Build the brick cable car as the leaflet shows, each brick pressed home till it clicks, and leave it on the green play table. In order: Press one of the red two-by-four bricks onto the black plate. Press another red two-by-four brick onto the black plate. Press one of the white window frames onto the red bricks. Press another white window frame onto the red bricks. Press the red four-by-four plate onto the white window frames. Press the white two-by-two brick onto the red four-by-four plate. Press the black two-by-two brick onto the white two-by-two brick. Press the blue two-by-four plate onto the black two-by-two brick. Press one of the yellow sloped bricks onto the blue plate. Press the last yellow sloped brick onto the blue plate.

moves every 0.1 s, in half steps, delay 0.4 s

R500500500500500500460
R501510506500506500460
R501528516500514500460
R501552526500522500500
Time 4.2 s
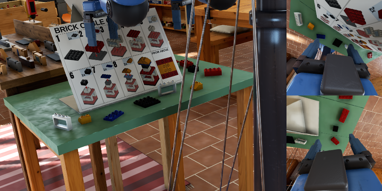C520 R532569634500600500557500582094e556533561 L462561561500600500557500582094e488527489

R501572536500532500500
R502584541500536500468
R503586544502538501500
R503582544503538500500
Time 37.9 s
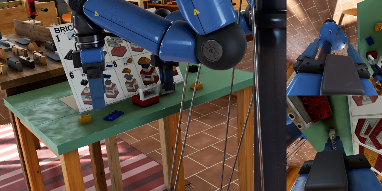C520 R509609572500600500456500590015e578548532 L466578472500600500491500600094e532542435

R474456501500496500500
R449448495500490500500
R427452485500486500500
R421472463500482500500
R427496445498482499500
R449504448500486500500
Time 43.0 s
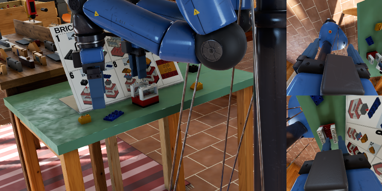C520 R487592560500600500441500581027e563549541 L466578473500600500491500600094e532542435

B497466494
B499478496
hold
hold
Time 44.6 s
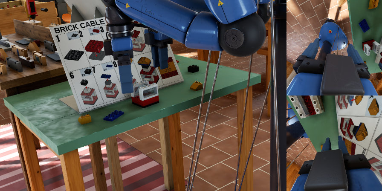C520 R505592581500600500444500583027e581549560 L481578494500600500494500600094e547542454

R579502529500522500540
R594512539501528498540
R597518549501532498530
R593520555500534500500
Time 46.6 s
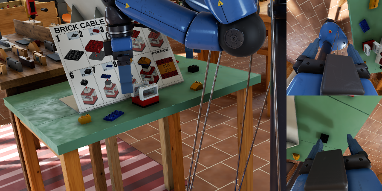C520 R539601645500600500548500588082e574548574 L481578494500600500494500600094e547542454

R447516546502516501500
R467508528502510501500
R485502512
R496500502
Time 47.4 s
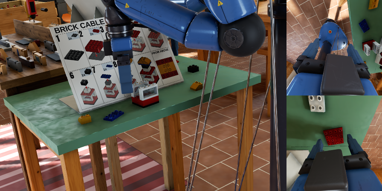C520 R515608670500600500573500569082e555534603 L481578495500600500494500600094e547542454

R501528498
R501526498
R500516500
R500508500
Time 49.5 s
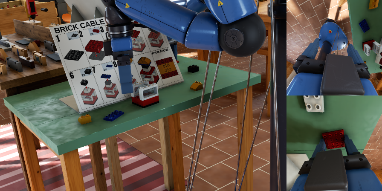C520 R515613670500600500572500569063e555534603 L481578494500600500494500600094e547542454

R521454454500502500500
R534458424
R544468406498502499500
R547478402498502499500
R547486399500504500500
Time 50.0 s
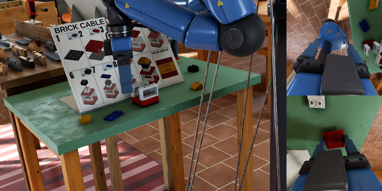C520 R517608667500600500573500569063e556536601 L481578495500600500494500600094e547542454

R547488399
R548488400498502499500
R548490400498502499500
R547490399498502499500
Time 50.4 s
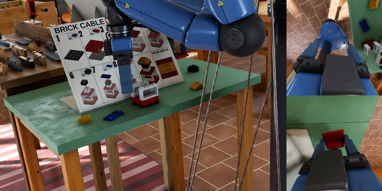C520 R528601644500600501574500567063e570547576 L481578494500600500494500600094e547542454

R544488399498504499500
R538488398
R527490395499502502500
R503490396499502502500
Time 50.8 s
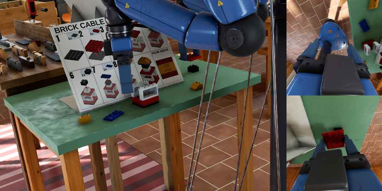C520 R537599625500600501575499566063e579549561 L481578494500600500494500600094e547542454

R476488399498502499500
R447488411498504499500
R426490424
R412490434497502501500
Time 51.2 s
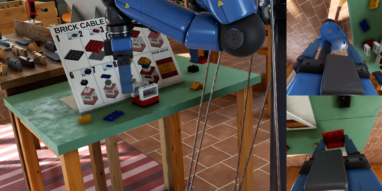C520 R543596599500600501577500564063e598546541 L481578494500600500494500600094e547542454

R404490442499502502500
R401488443499504502500
R401488443
R401490443497502501500
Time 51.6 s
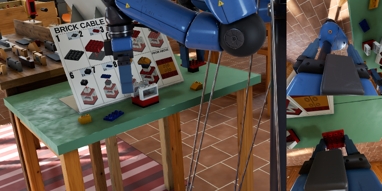C520 R532593583501600501578499562063e603546548 L482578494500600500494500600094e547542454

R401494443497502501500
R404498445499504502500
R413504451
R437512465
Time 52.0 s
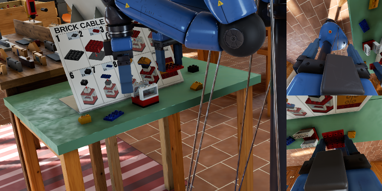C520 R511591570501600501579499561063e590549558 L481578494500600500494500600094e547542454

R461514479
R482508490
R495502497
hold
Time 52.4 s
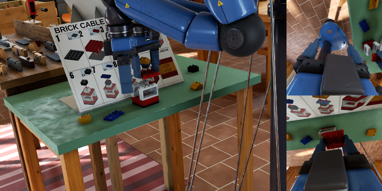C520 R491592559501600500581499559063e571549560 L481578494500600500494500600094e547542454

hold
hold
hold
hold
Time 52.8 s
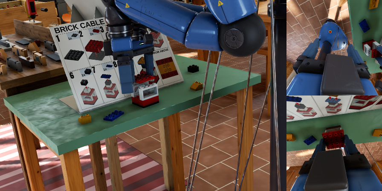C520 R488593557500600500581500559063e567548559 L481578494500600500494500600094e547542454

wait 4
R504504493
R509508487
R511508488
R507508493
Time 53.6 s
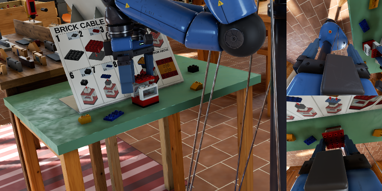C520 R488593557500600500581500559063e567548559 L481578494500600500494500600094e547542454

R503510495
R501510498
R500514500
R500516500
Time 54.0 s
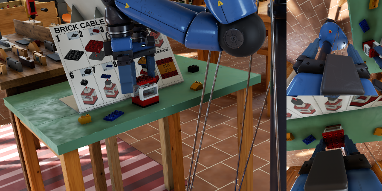C520 R490595555500600500581500559063e569549559 L481578494500600500494500600094e547542454

R500522500
R500528500
hold
hold
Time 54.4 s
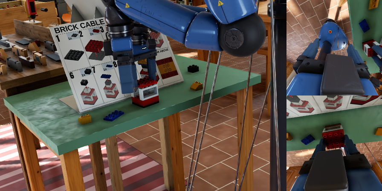C520 R490596554500600500581500559063e569549559 L481578494500600500494500600094e547542454

hold
R500512500
R500502500500500500512
R500500500
hold
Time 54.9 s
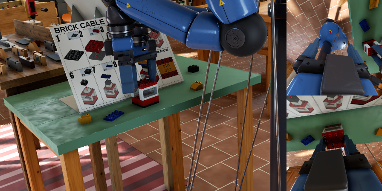C520 R490597554500600500581500559063e569549559 L482578494500600500494500600094e547542454

hold
hold
hold
R500496500
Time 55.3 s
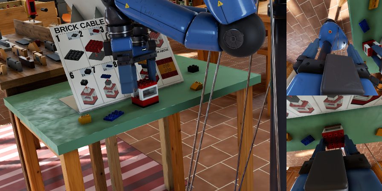C520 R490597554500600500581500559064e569549559 L481578494500600500494500600094e547542454

R500476500
R505456503500500500475
R523452516
R548460530
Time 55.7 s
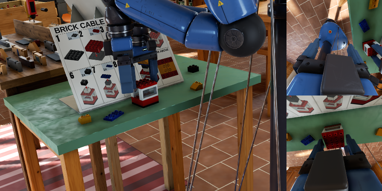C520 R490597554500600500581500559075e569549559 L481578494500600500494500600094e547542454

R573472549500502500500
R595484567
R601488575
R599490579501502498500
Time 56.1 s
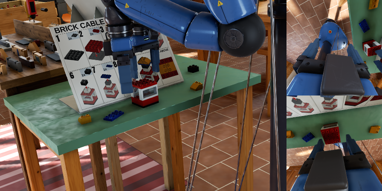C520 R493589557499600500581500559075e570549559 L481578494500600500494500600094e547542454

R594490585
R588490591501502498500
R581492598501502498500
R572494604501504498500
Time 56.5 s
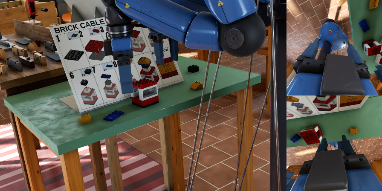C520 R514585572499600500581501558050e587549559 L481578495500600500494500600094e547542455

R560500611
R548506619
R529508626502502497500
R512506629502504497500
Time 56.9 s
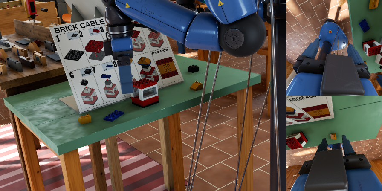C520 R533582592499600499582501557050e596547550 L481578494500600500494500600094e547542455

R492500630503504499500
R473494626
R456484620501502498500
R443474613501502498500
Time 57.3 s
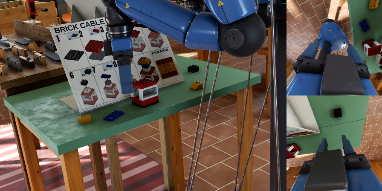C520 R541583618500600499584501555050e585549553 L481578494500600500494500600094e547542454

R433464607503502499500
R426462599502502501500
R417468594502502501500
R411478589
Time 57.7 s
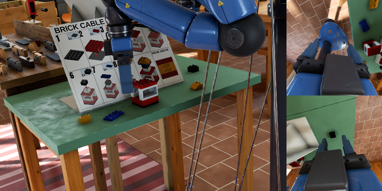C520 R535581644500600499585500553050e572548575 L481578494500600500494500600094e547542454

R404482585502502501500
R405484580
R415490568500502500500
R431498552
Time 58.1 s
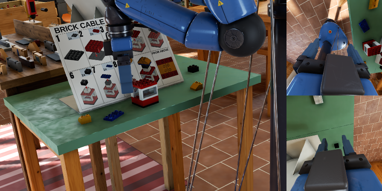C520 R518574666500600500585500552050e559538597 L481578494500600500494500600094e547542454

R457510529
R481520511
R495516504
hold
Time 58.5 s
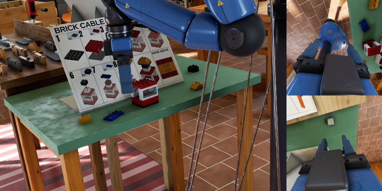C520 R497572684501600499586500551050e541516618 L481578495500600500494500600094e547542454

R500500500502500501500
hold
hold
R500502500
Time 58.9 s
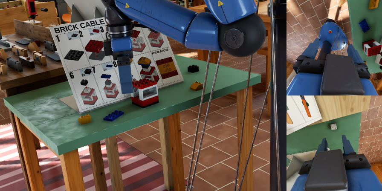C520 R495575685501600499586500551050e539513620 L481578494500600500494500600094e547542454

R500508500e500508500 L500508500e500508500
R500520500e500522500 L500520500e500522500
R501534498e500536500 L500534500e500536500
R500546500e500540500 L500544500e501540498
